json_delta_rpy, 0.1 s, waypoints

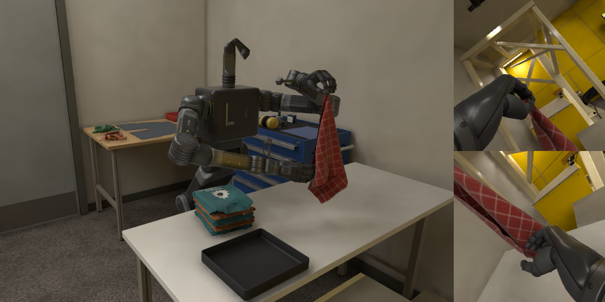R 476 57 1027, 1 99 -14, 100 -1 0, 28, tips 15 25 125, 21 68 126, 4 68 125, -13 69 122, -28 71 109. L 514 71 1331, 81 -14 -57, -56 10 -82, 0, tips 16 -46 121, 21 -54 124, 4 -55 125, -12 -51 121, -28 -53 109. Base. Camera 1322 -999 1482, -77 57 -29, 60 80 2

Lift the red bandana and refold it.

{"right": {"position": {"x": 1.0, "y": 7.8, "z": 0.1}, "rotation": {"roll": -0.2, "pitch": 0.1, "yaw": 0.3}, "thumb": {"thumb_x": -0.1, "thumb_y": 0.1, "thumb_z": 0.0}, "index": {"index_x": 0.0, "index_y": -0.1, "index_z": 0.0}, "middle": {"middle_x": 0.0, "middle_y": 0.9, "middle_z": 0.1}, "ring": {"ring_x": 0.0, "ring_y": -0.1, "ring_z": 0.0}, "little": {"little_x": 0.1, "little_y": 1.2, "little_z": 0.0}}, "left": {"position": {"x": 0.0, "y": 0.0, "z": 0.1}, "rotation": {"roll": 0.5, "pitch": 0.2, "yaw": 0.0}, "thumb": {"thumb_x": 1.8, "thumb_y": -8.2, "thumb_z": -4.2}, "index": {"index_x": -1.3, "index_y": 8.0, "index_z": -3.3}, "middle": {"middle_x": -0.2, "middle_y": 3.2, "middle_z": -1.7}, "ring": {"ring_x": 0.0, "ring_y": -0.8, "ring_z": 0.0}, "little": {"little_x": 0.1, "little_y": -0.9, "little_z": 0.0}}, "base": {"forward": 0.1, "left": -0.1, "turn_left": 0.0}}
